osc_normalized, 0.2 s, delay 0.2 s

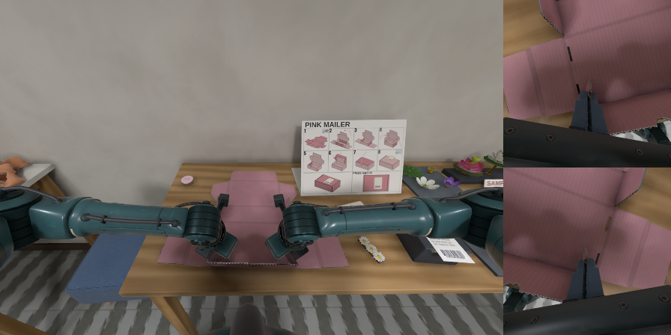R 405 -97 72, 35 -1 -94, 46 -87 18, 2. L 410 84 72, 35 0 -93, -46 -87 -17, 2. Base. Camera 116 -1 560, 80 -1 -60, -2 -100 0

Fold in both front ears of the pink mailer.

[-0.063, 0.052, -0.022, -0.137, 0.004, 0.371, 1.00, -0.064, -0.049, -0.025, 0.140, 0.005, -0.365, 1.00, 0.000, 0.000, 0.000]
